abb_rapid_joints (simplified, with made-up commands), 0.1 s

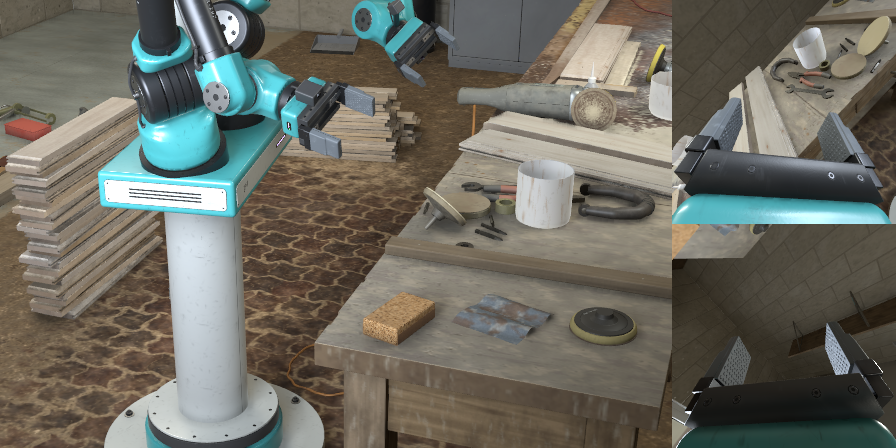R joints 51 6 132 139 51 31, 447 -539 264, 93 -30 -19, 36 84 41, 94. L joints -2 28 139 148 51 -52, 508 46 212, 77 -57 -28, -59 -49 -64, 94. Camera 777 -2198 846, -19 89 -41, 98 21 0
T_ROB_R: MoveAbsJ [51.0,6.3,132.2,139.5,51.1,31.1], v10, fine, tool0;
T_ROB_R: g_MoveTo 94.0;
T_ROB_L: MoveAbsJ [-2.0,28.2,138.6,148.1,51.3,-52.3], v10, fine, tool0;
T_ROB_L: g_MoveTo 94.0;

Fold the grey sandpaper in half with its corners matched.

! wait
